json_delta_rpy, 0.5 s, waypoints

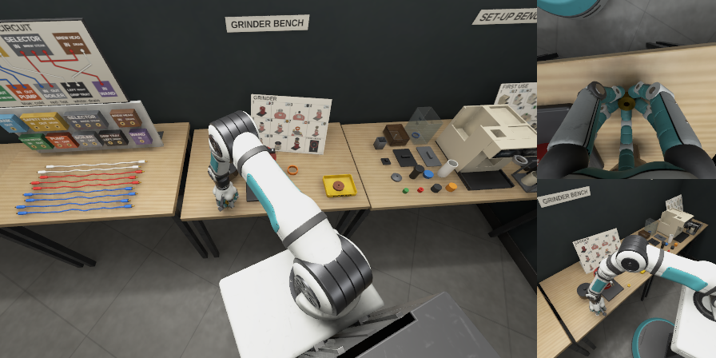R 602 106 15, 0 0 -100, 98 18 0, 21, tips 0 -18 147, 17 -6 147, 11 15 146, -11 14 147, -17 -6 147. Base. Camera 9 158 1007, 53 -24 -82, -41 -91 0

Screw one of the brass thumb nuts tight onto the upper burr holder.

{"arm": {"position": {"x": 0.3, "y": -1.1, "z": 49.6}, "rotation": {"roll": -0.1, "pitch": 0.2, "yaw": 5.0}, "grip": 0.03, "thumb": {"thumb_x": 0.0, "thumb_y": 11.7, "thumb_z": -5.6}, "index": {"index_x": -14.7, "index_y": 4.7, "index_z": -8.2}, "middle": {"middle_x": -9.6, "middle_y": -13.5, "middle_z": -7.8}, "ring": {"ring_x": 8.7, "ring_y": -11.8, "ring_z": -8.3}, "little": {"little_x": 14.4, "little_y": 4.8, "little_z": -8.3}}, "base": {"forward": 0.1, "left": 0.1, "turn_left": 0.0}}
